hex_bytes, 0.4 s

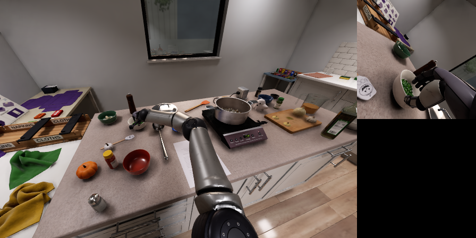R -270 468 619, -21 94 28, -59 -35 72, 30, tips 13 18 104, 18 61 106, 4 61 105, -10 61 102. Base. Head -51 35. Camera 1466, 0 58 81, 100 0 0

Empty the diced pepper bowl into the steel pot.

7E07DC986800800800A1D800800800800800800800800800800800800800800800800800
